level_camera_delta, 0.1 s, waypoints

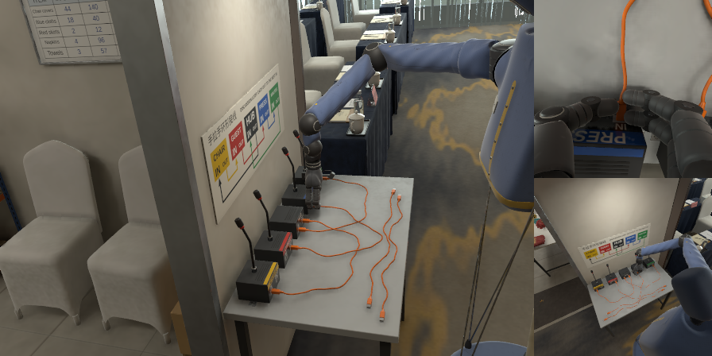R 93 1056 1799, -2 100 -3, -26 -4 -97, 5, tips 0 -17 159, 15 9 161, -15 13 160. Base. Camera 1085, -5 45 89, 99 10 0

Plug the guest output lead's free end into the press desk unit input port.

R501500500500500500508t500498500i500509500m500505501 B500501500
